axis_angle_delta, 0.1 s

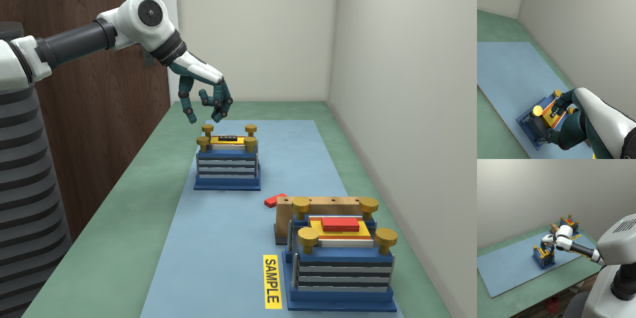R 441 -416 154, 0 0 -100, 98 -20 0, 33, tips 15 23 124, 24 70 125, 6 71 125, -10 40 66, -21 39 60. Base. Camera 146 -1115 398, 43 80 -41, 88 -48 -1

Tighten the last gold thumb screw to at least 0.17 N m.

position: -0.7 -1.2 0.1; rotation: 0.00 0.00 1.00 16.5; gripper: 3.3; thumb: 0.0 0.0 0.0; index: 0.0 0.0 0.0; middle: 0.0 -0.1 0.0; ring: 0.0 0.0 0.0; little: 0.0 0.0 0.0
base: 0.0 0.0 0.0
